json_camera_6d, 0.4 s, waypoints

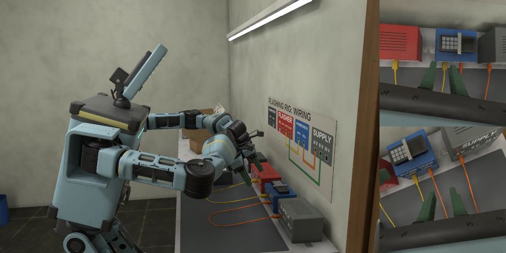R 246 228 1126, 52 85 14, -13 24 -96, 29. L 322 188 1230, 55 83 12, -15 23 -96, 26. Base. Camera 647, -6 -97 -23
{"right": {"position": [0.246, 0.228, 1.126], "rotation": [0.847, -0.477, -0.235, -0.132, 0.240, -0.962], "gripper": 0.029}, "left": {"position": [0.322, 0.188, 1.230], "rotation": [0.825, -0.508, -0.249, -0.147, 0.232, -0.962], "gripper": 0.026}, "base": [0.000, 0.000, 0.000]}

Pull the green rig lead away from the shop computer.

{"right": {"position": [0.246, 0.228, 1.128], "rotation": [0.847, -0.477, -0.234, -0.132, 0.238, -0.962], "gripper": 0.029}, "left": {"position": [0.322, 0.188, 1.232], "rotation": [0.826, -0.507, -0.247, -0.147, 0.230, -0.962], "gripper": 0.026}, "base": [0.015, 0.031, 0.034]}
